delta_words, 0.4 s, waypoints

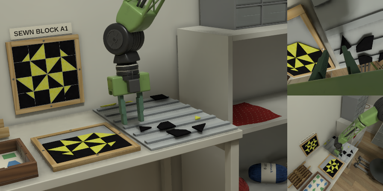R -53 402 1172, 4 99 -10, 92 0 40, 40. Base. Camera 442, -1 27 96, 100 5 0

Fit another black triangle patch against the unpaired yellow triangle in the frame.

R right 35 away 11 tipnear 1 cw 19 tipright 4 B500500500
